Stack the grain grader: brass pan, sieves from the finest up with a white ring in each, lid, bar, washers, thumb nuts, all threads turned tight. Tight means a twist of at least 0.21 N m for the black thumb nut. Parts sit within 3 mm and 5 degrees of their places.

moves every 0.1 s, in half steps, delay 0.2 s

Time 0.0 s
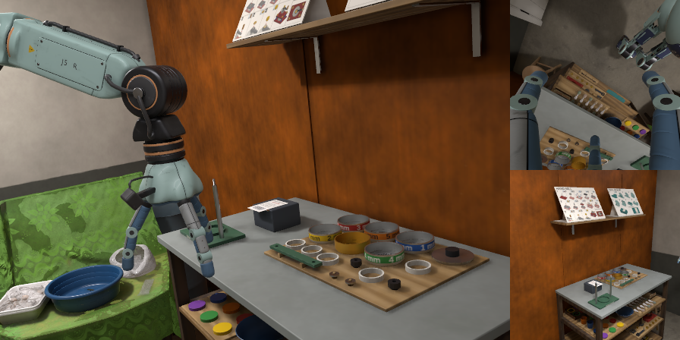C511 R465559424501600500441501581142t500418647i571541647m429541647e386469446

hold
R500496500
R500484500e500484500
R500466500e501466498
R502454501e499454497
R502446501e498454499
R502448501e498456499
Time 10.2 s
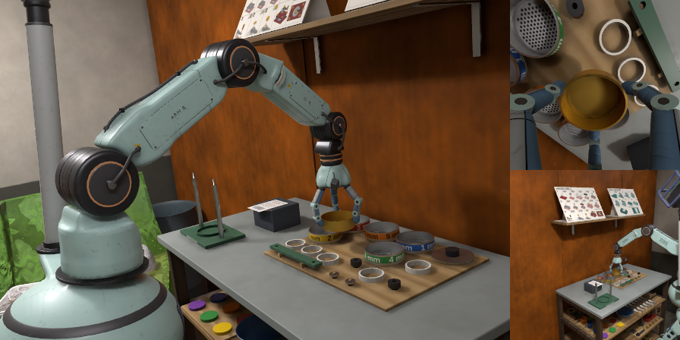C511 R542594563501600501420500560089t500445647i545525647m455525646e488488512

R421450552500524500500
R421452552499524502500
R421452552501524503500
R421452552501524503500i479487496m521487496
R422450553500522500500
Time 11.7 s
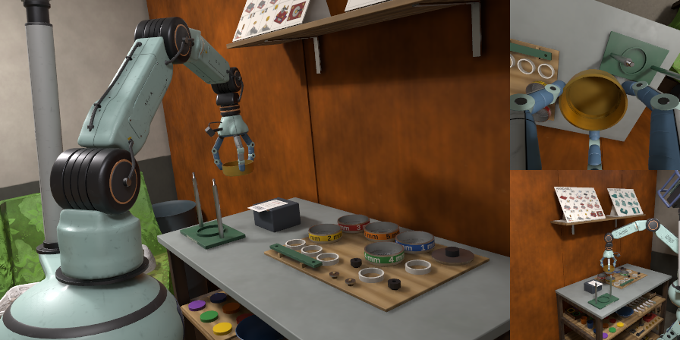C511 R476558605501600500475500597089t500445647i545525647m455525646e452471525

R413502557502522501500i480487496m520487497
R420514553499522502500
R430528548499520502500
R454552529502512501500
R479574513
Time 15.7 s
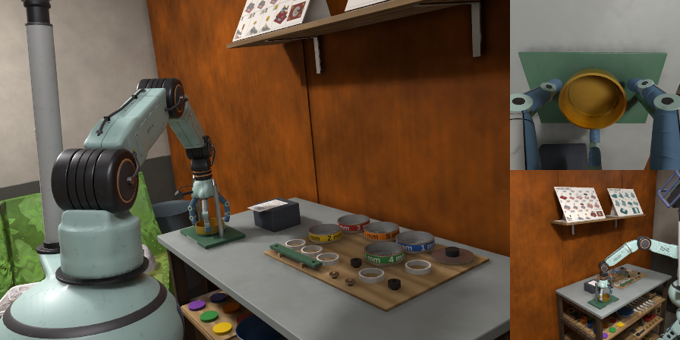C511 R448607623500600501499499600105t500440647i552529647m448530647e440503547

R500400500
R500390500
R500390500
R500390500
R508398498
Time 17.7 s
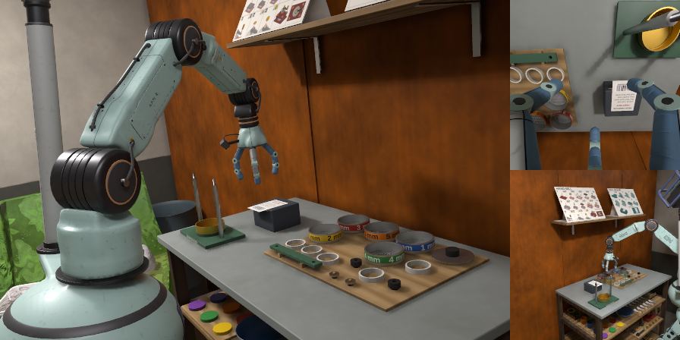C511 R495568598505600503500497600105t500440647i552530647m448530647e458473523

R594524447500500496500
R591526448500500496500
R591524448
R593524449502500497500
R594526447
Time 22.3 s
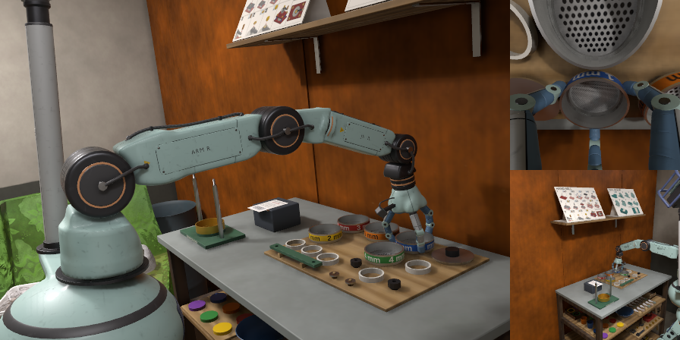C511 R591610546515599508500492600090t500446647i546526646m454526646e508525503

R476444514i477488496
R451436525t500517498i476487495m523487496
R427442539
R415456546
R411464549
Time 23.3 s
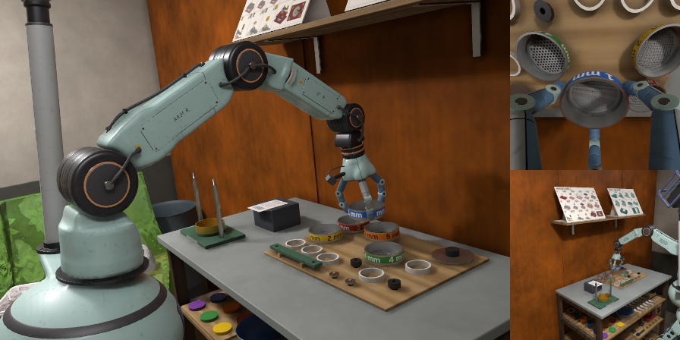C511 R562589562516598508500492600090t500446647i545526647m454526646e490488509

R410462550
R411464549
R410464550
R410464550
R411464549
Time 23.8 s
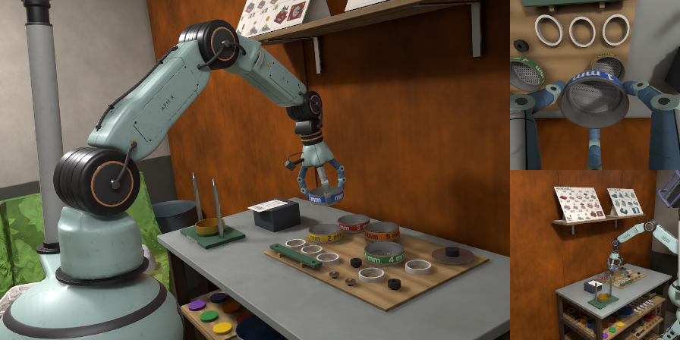C511 R537579575515598508500492600090t500446647i545526647m454526646e476476513

R410464550
R410464550
R410464550499498502500
R413464550
R410464550
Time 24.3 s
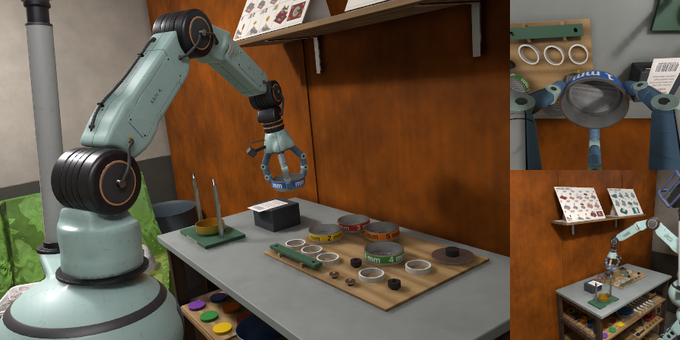C511 R512569588515599508500492600090t500446647i545526647m454526646e463469516

R410466550
R410468550
R409474552
R406484553
R406492553
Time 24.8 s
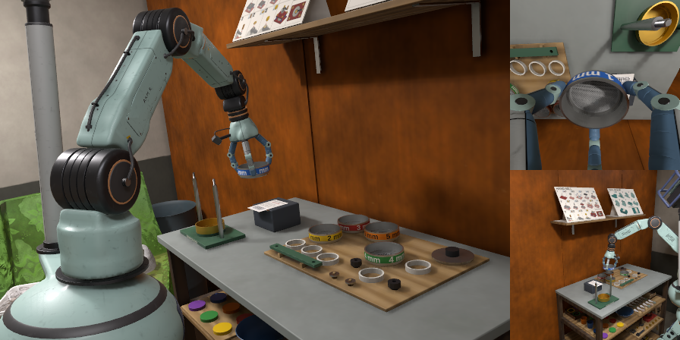C511 R488560601515599508500492600090t500446647i545526647m454526646e452467520

R405498555
R404500552
R408506549
R420522545
R439544535
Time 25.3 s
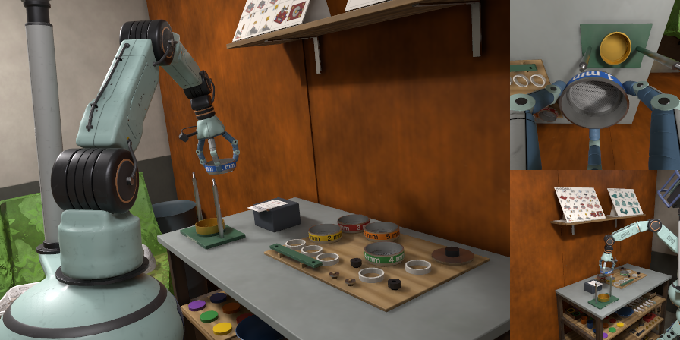C511 R464558614514599507500493600090t500446647i545526647m454526646e441471528

R466566520
R487582507
R498588499
R501590498
R500586500
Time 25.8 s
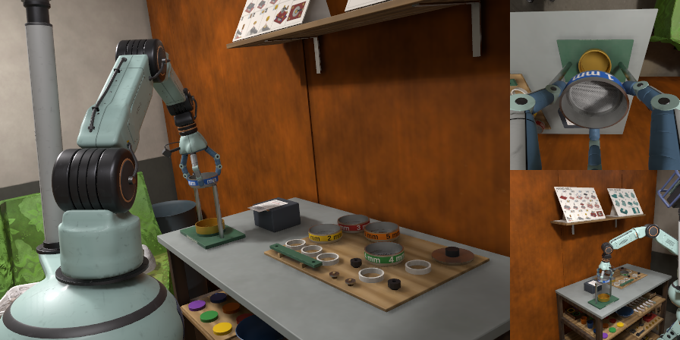C511 R447571623514599507500493600090t500446647i545526647m454526646e435480537

R500584500
R501566498
R501544498
R500520500
hold
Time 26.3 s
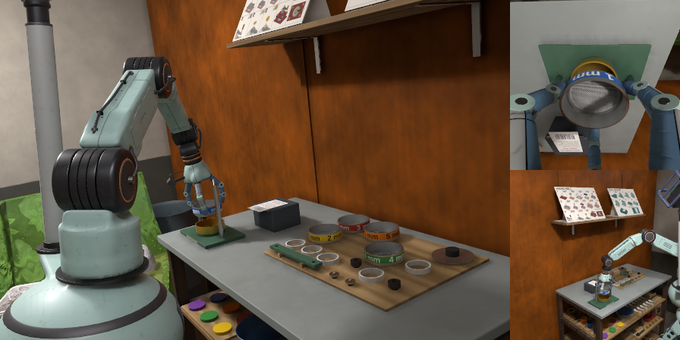C511 R448594623514599507500493600090t500446647i545526647m454526646e436490542

hold
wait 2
R500510500
R501522498499500502500
R503524499
R502518501
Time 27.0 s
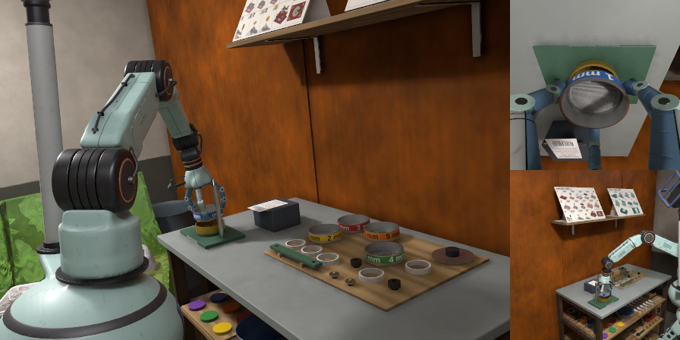C511 R448597623514599508500492600090t500446647i545526647m454526646e436491543

R500516500
R500514500i478486496m523487497
hold
hold
hold
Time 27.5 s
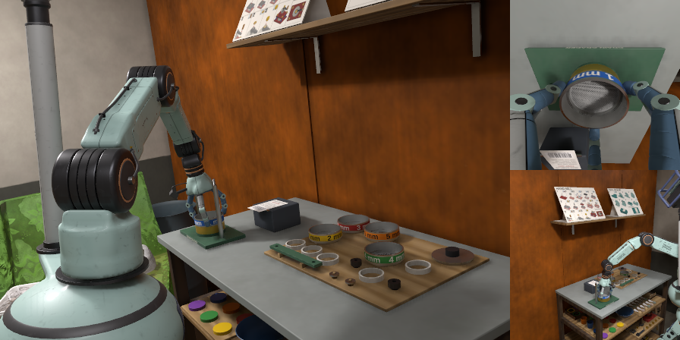C511 R448603623513599507500493600090t500446646i545525647m454526646e436495545

Rt500508500i489493499m512493499
Rt500501500i499500500m500500501
Rt500498500i502501500m498501500
Rt500496500i503502500m497502500
R500502500t500494500i506503500m495503499
Ri506504500m495503500
Rt500498500i503503500m497503500
Ri501501500
R500500500
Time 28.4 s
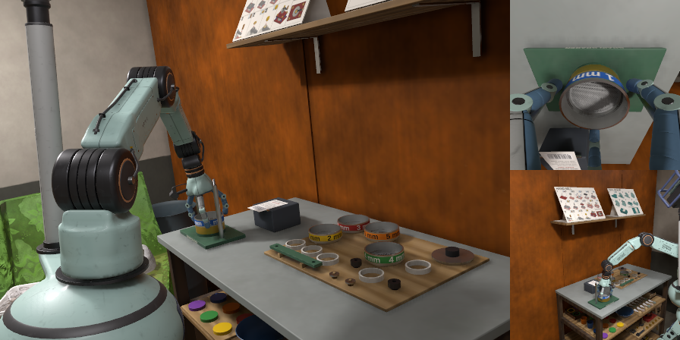C511 R448603623513599507500493600103t500440647i551529647m449529646e436495545

hold
R500488500
R500468500
R500440500
R500414500
R500398500t500513500i490494500m510494500
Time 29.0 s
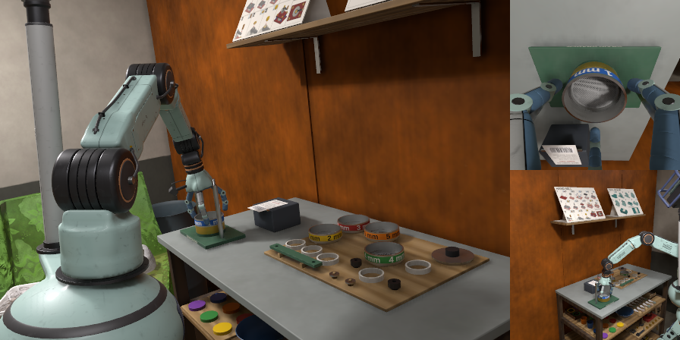C511 R448598623513599507500493600105t500440647i552530647m448530647e436493544

R500390500
R500390500i490494500m510494500
R503392499t500504500i490494500m510494500
R513408493t500502500i490494500m510494500
R530438480499498502500t500507500i489494500m510494500
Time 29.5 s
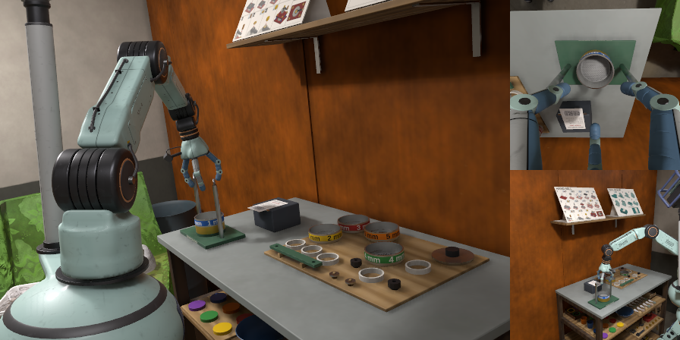C511 R448570622513599508500492600082t500452647i543524647m458524647e436480537

R540466474498498503500t500511500i489494500m511494500
R536488477t500512500i489494500m511494500
R541506475499498502500t500512500i489494500m511494500
R556520462496498503500t500512500i489494500m511494500
R571532451496498503500t500512500i493496500m509495500
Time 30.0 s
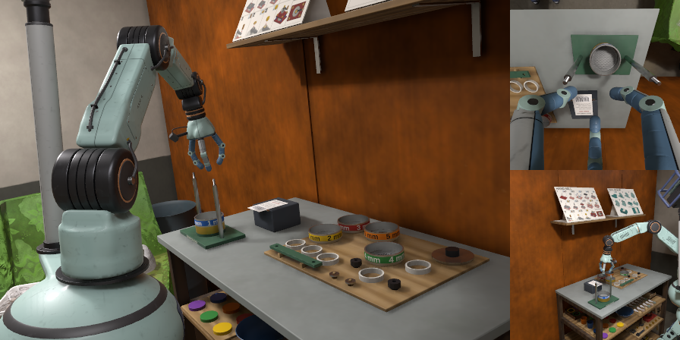C511 R456558617511599507498493600050t500464647i527515647m473516647e439473530

R578546447498496503500t500512500i495497500m505497500
R578558447497496505500t500505500i496498500m503498500
R579560448497496505500i498499499m502499499
R578560447498496503500t500503498i493496497m506496497
R579560446498496503500t500501500i499499500m501499500
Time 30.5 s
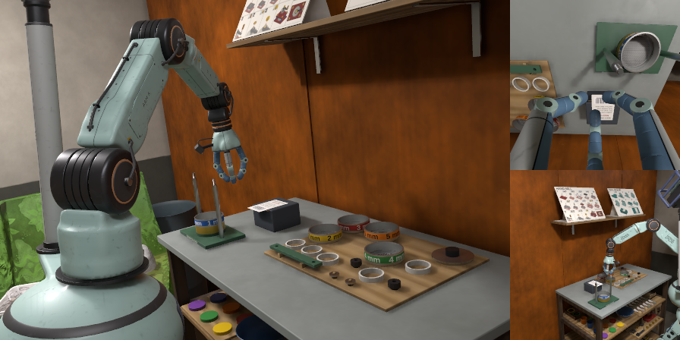C511 R476570604508600505495496600025t500479647i518510647m483510647e449471526

R579560446498496503500t500504499i496498499m504498499
R578560447497496505500t500506498i493496497m506496497
R578560447495496504500t500500501i502501501m498501501
R579560448496496503500
R573562452498496503500
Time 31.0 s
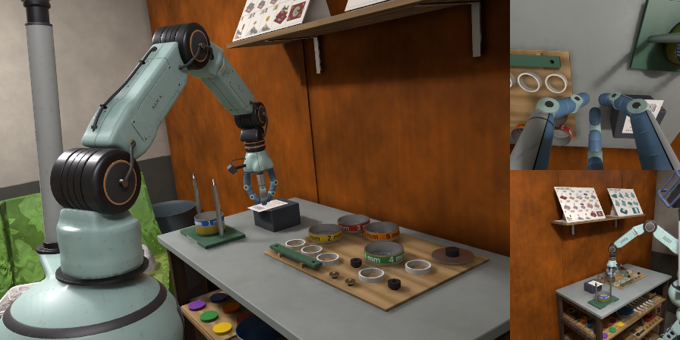C511 R497586590503600503492498600012t500484645i511506644m488507644e462475524

R563566457498496503500t500499500
R542562471
R519552486
R505532496
R500514500
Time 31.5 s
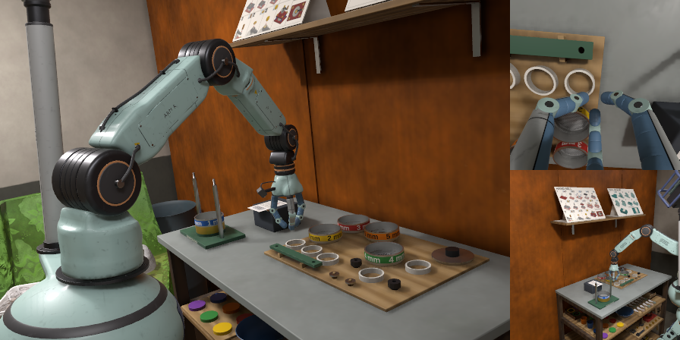C511 R513603580500600501489499599022t500481646i516509647m484509647e474485524

hold
hold
R500516500
R500530500
R500534500
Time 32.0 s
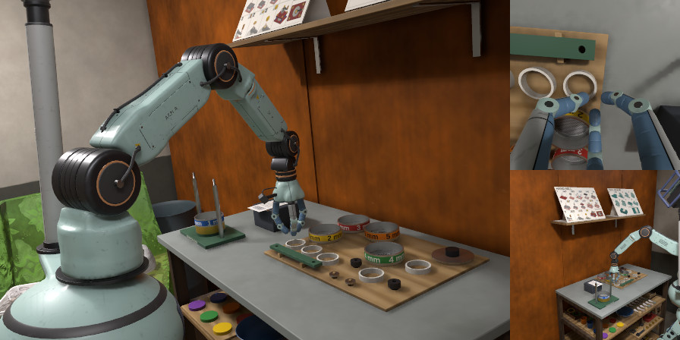C511 R514606579501600501489499599022t500481646i516509647m484509647e475488524

R502526501
R500516500
hold
hold
Rt500505500i495497500m505497500
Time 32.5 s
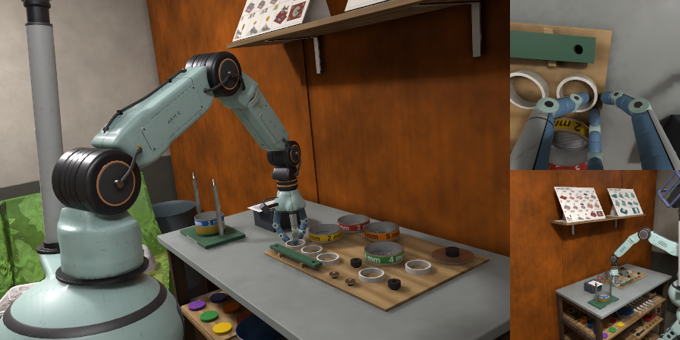C511 R514613579501600501489499599022t500481646i516509647m484509647e477492526

hold
hold
Rt500505500i495497499m505497499
Rt500504500i495497499m505497499
Rt500505500i495497500m505497500
Rt500505500i496498500m504498500
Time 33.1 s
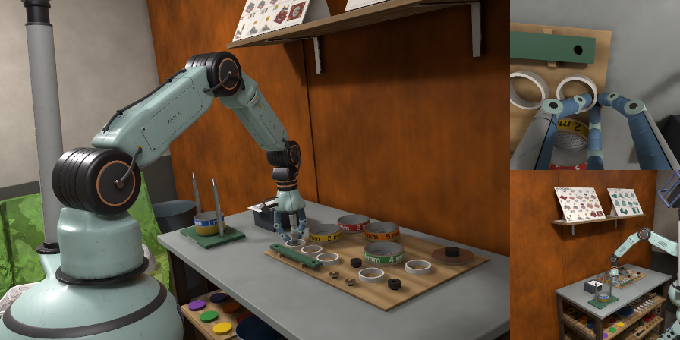C511 R514613579501600501489499599011t500486646i511506647m489506647e477492526

Rt500501499i499500499m501499499
Rt500505496i493496495m506496495
Rt500510494i488492491m512492491
Rt500513493i485490490m515491490
Ri487491491m513491491
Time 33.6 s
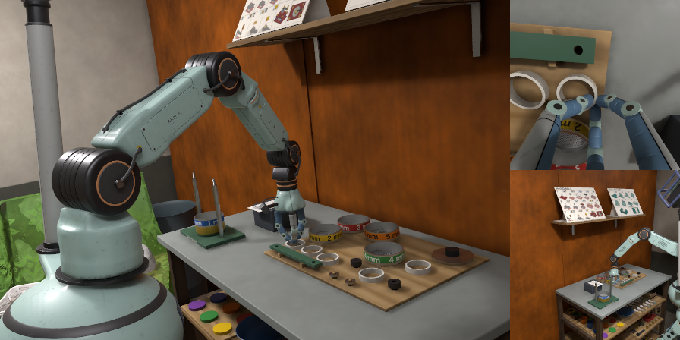C511 R514613579501600501489499599003t500489646i507505646m492505646e477492526

hold
hold
R500480500
R498458503502502501500
R483438514504508497500
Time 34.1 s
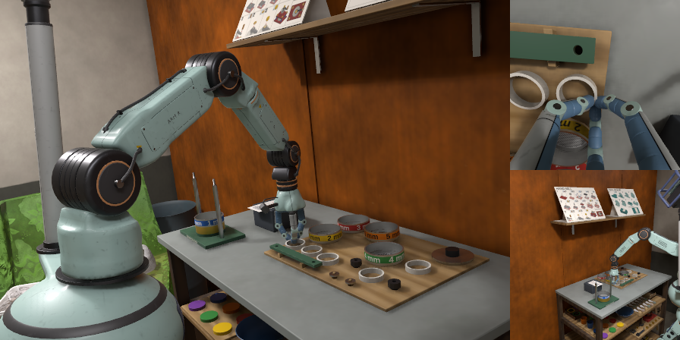C511 R514613579501600501489499599000t500491646i506504645m494504645e477492526

R466426524505514496500
R452422537508520493500
R443424544511526492500
R441426545511526492500
R440426546511526492500
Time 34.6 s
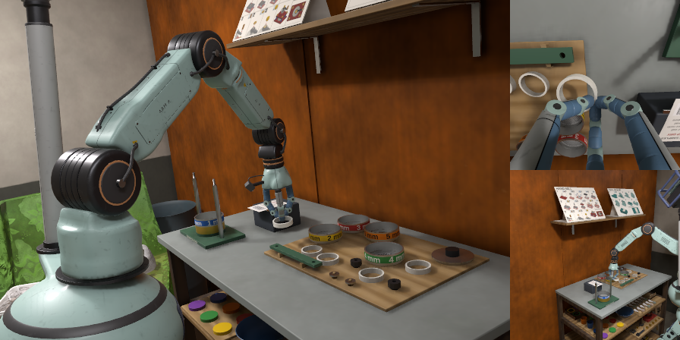C511 R506595586505600506501494600000t500491646i506504645m494504645e469480523

R440428546513526493500i488490491m511491492
R439428548512526495500
R440428546514526496500
R441428547515526494500
R440430546515526494500
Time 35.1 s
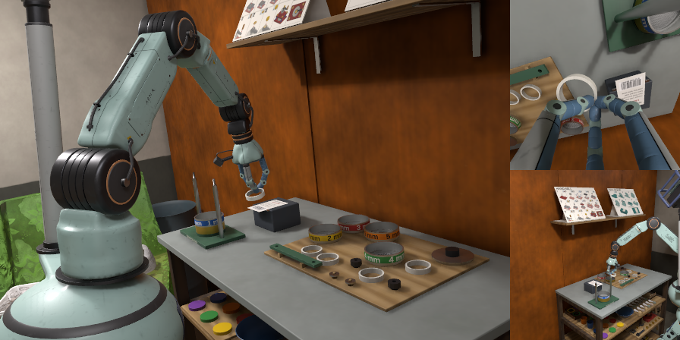C511 R489574598514598515525482595000t500490646i506504645m494504645e456468520

R435432551515526497500
R430446555517528498500
R426464559518528496500
R419482562518526496500
R419498562517524498500
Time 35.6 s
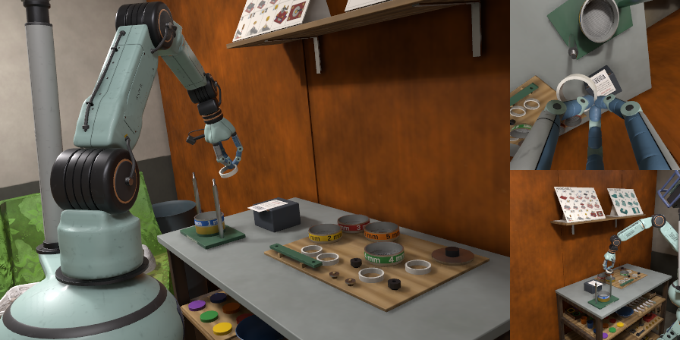C511 R471557612522594525547467582000t500490646i506504645m494504645e444463519

R427522556514520499500i489489491m511490492
R442542546513516498500
R467564525509510500500
R486580508
R497586501
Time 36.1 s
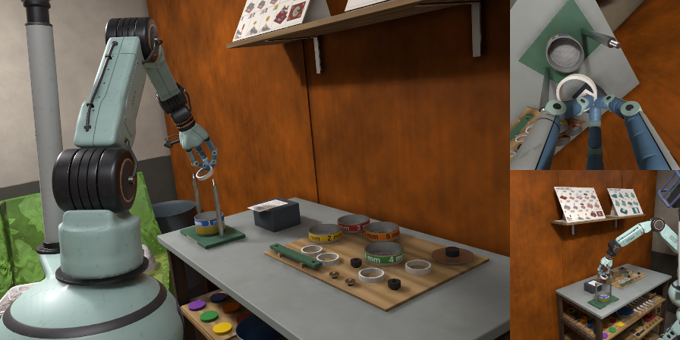C511 R452562627529590532560456567000t500490646i506503645m494503645e434468527

R500588500
R501586498
R501582498
R501562498
R500542500
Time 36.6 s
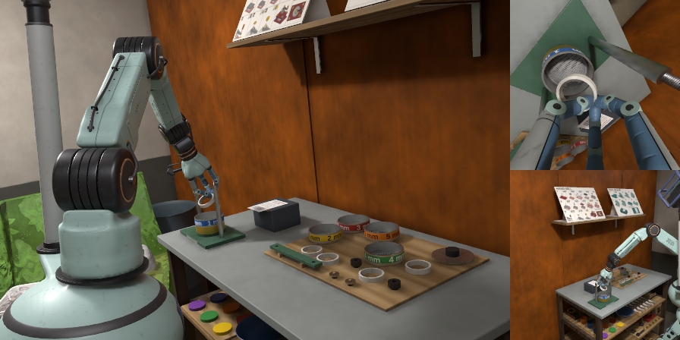C511 R452585627529590533561456566000t500490646i506503645m494503645e434478535

R500520500t500513493i489490492m510491493
R500506500
hold
hold
R501512498
R503524499
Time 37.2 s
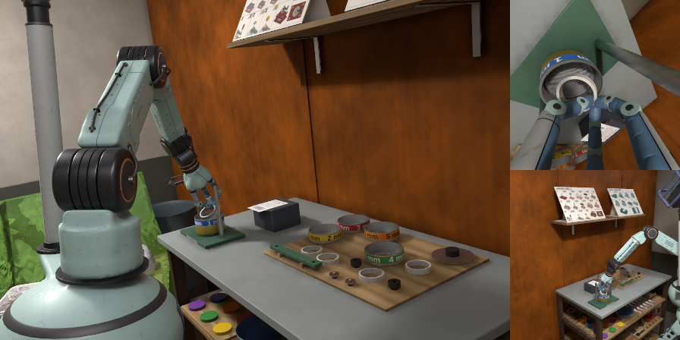C511 R452593627529590533561456566000t500490646i506503645m494504645e434483539

R502532501
R502530501501500498500
R500526500
R500518500
R500512500
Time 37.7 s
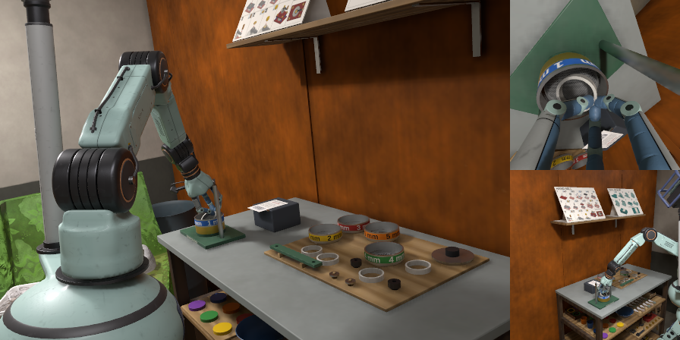C511 R452599627529590533561456566000t500490646i506503645m494504645e434486541

hold
hold
hold
Rt500506497i495494496m505495497
Rt500499500i499500500m501500500
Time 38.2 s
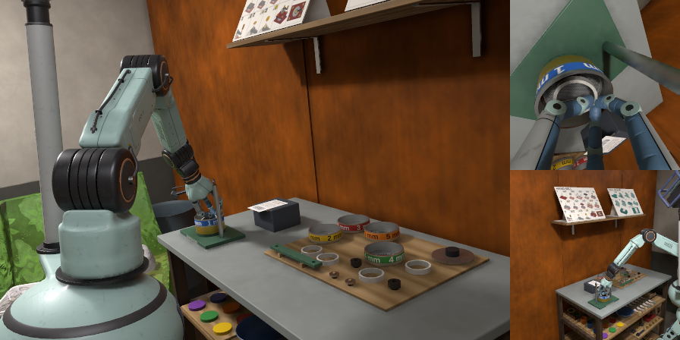C511 R452602627529590533561456566000t500491646i506504645m494504645e434488542

Rt500498500i502501500m498501500
Rt500496500i504502500m496502500
hold
hold
Ri503501500m497501500
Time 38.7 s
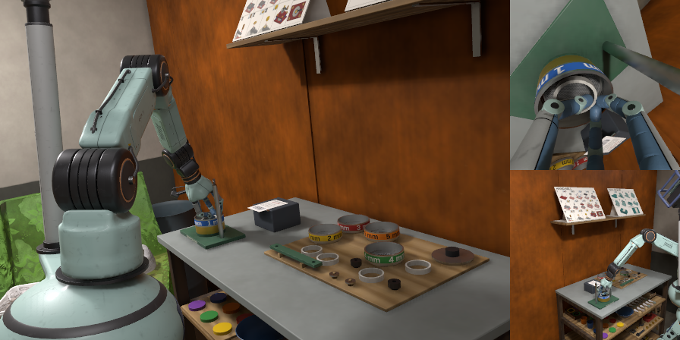C511 R452602627529590533561456566007t500487646i509506646m491506646e434488542

hold
R500490500t500499501i502501501
R500476500m498501501
R500466500i501501501
R500466500
R500474500
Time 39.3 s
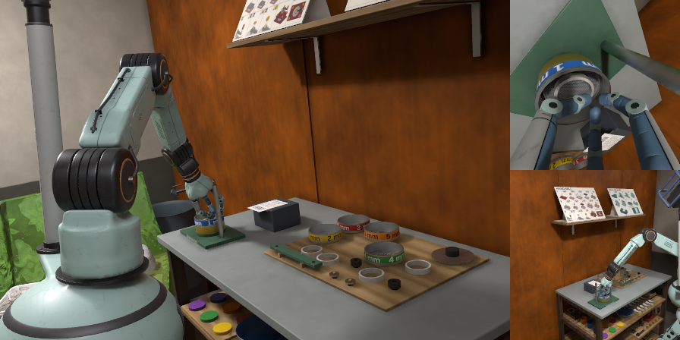C511 R452600627530590533561456566013t500485646i512507646m488507646e434486541

hold
hold
hold
R500480500
R500456500t500496500i504502500m497502500
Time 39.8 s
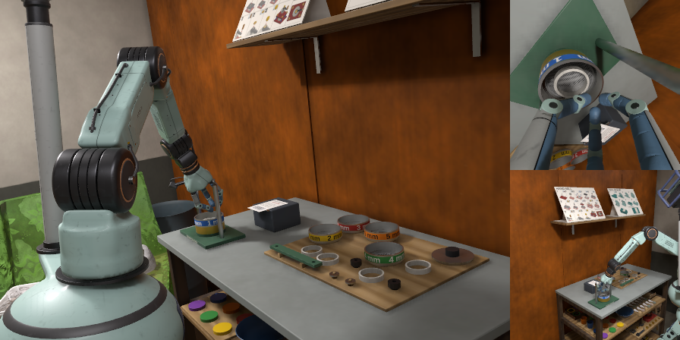C511 R452594627529590533561456566014t500485647i513508647m487508647e434483539

R500428500
R500408500t500495500i505502500m495502500
R510398494497500501500t500494500i505503500m495503500
R524402486496500503500i504503500m495503500
R544428479495498504500t500494500i505503500m494503500
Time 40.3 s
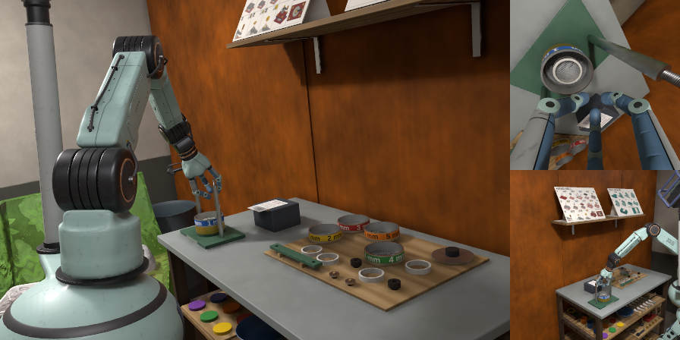C511 R452580627529590533561455566021t500481647i516509647m484509647e434476534

R558456471493496505500t500495500i505503500m495503500
R551480474493498505500m496502500
R540494479494498503500t500495500i505503500m496503500
R543502476494498503500m496502500
R557506468494496503500t500495500i505502500m495503500
